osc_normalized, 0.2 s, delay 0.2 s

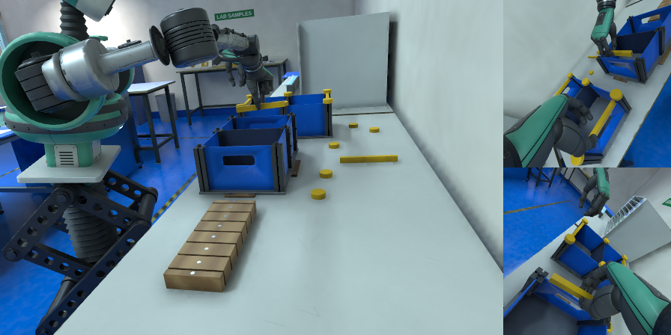R 531 143 966, 7 2 -100, 37 93 5, 7, tips 15 35 124, 24 57 126, 7 58 125, -10 43 56, -22 42 51. L 501 432 1008, 0 -1 -100, -70 71 0, 26, tips 15 -26 124, 23 -67 126, 6 -67 125, -10 -40 66, -21 -39 59. Base. Camera 344 -993 1184, 11 93 -35, 98 -16 -10

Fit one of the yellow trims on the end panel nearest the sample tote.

[0.000, 0.000, 0.000, 0.003, 0.004, 0.003, 1.00, 0.000, 0.000, 0.000, 0.000, 0.000, 0.000, 0.000, 0.000, 0.000, 0.000, 0.000, 0.000, 0.000, 0.000, 0.000, 0.000, 0.000, 0.000, 0.000, 0.000, 0.000, 0.46, 0.000, 0.000, 0.000, 0.000, 0.000, 0.000, 0.000, 0.000, 0.000, 0.000, 0.000, 0.000, 0.000, 0.000, 0.000, 0.000, 0.000, 0.000]
